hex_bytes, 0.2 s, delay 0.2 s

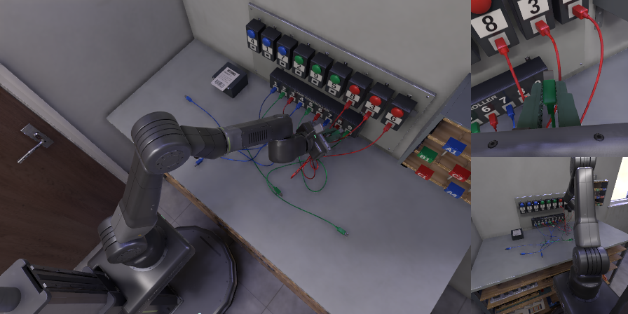R 217 891 491, 79 45 42, 42 11 -90, 14. Base. Camera 1145, -11 90 43, 99 12 0

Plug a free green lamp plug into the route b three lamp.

83764183C92E6F470AFFF800800800
